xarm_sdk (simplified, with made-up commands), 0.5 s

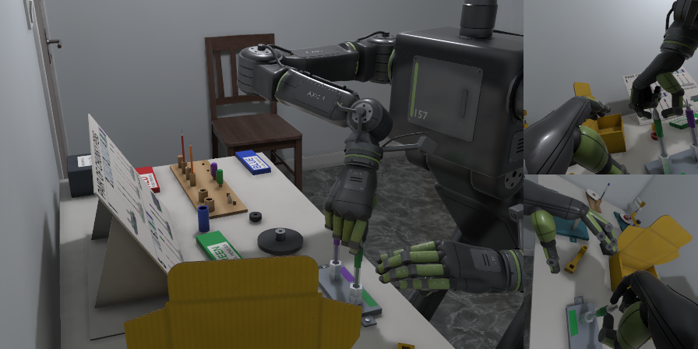R 397 93 120, 0 -1 -100, 83 56 -1, 9, tips 18 30 106, 18 64 108, 7 44 71, -10 41 62, -22 40 57. L 397 201 122, 42 -67 -61, -74 14 -66, 96, tips 15 12 123, 21 -106 124, 4 -106 125, -13 -107 122, -28 -104 102. Base. Camera 967 656 600, -51 -76 -40, -83 56 -1
right.set_servo_cartesian([397.0, 92.8, 119.7, -179.6, 0.5, 124.2])
right.set_gripper_position(81)
right.move_thumb(18.0, 29.9, 106.1)
right.move_index(17.9, 63.8, 108.0)
right.move_middle(6.5, 44.3, 71.4)
right.move_ring(-10.4, 41.2, 62.3)
right.move_little(-21.6, 39.9, 56.7)
left.set_servo_cartesian([396.7, 200.8, 122.0, -133.0, -26.2, -125.7])
left.set_gripper_position(850)
left.move_thumb(15.0, 12.0, 123.1)
left.move_index(21.1, -105.7, 124.2)
left.move_middle(4.0, -106.2, 125.3)
left.move_ring(-12.6, -106.9, 121.5)
left.move_little(-28.1, -104.4, 102.2)
base.move(0.0, 0.0, 0.0)

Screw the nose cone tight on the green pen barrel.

right.set_servo_cartesian([398.9, 94.5, 120.2, -179.9, -0.1, 165.8])
right.set_gripper_position(77)
right.move_thumb(18.0, 30.0, 106.1)
right.move_index(18.1, 63.1, 107.9)
right.move_middle(6.5, 43.5, 74.2)
right.move_ring(-10.4, 41.3, 65.1)
right.move_little(-21.0, 39.7, 59.3)
left.set_servo_cartesian([396.7, 200.7, 121.8, -133.0, -26.2, -125.7])
base.move(-0.1, 0.0, 0.0)
